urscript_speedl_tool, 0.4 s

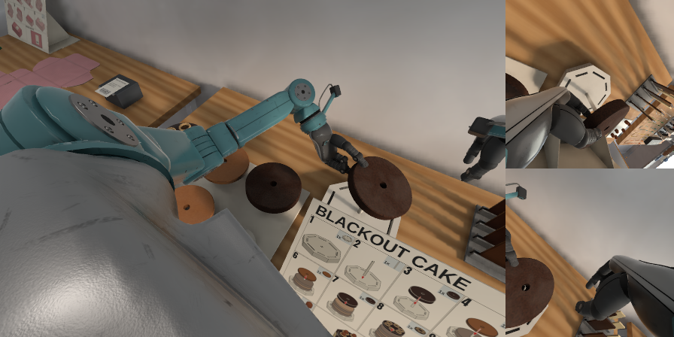R 385 347 275, 1 100 1, 53 -1 85, 17, tips 15 25 125, 15 70 126, 7 43 75. L 251 458 361, 69 -4 -72, -2 -100 3, 9, tips 15 -33 124, 15 -69 125, 6 -45 63. Base. Head 52 52. Camera 1485, 0 79 61, 100 0 0

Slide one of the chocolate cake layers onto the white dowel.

speedl(in_tool([0.000, 0.000, 0.000, 0.00, 0.00, 0.00]), a=5) # right
rq_move(210) # right
set_thumb([0.000, 0.000, 0.000]) # right
set_index([0.000, 0.000, 0.000]) # right
set_middle([0.000, 0.000, 0.000]) # right
speedl(in_tool([0.001, -0.050, -0.012, -0.35, 0.00, 0.00]), a=5) # left
rq_move(255) # left
set_thumb([0.000, 0.000, 0.000]) # left
set_index([0.000, 0.000, 0.000]) # left
set_middle([0.000, 0.000, 0.000]) # left
set_base([0.000, 0.000, 0.000])
set_head([0.00, 0.00])
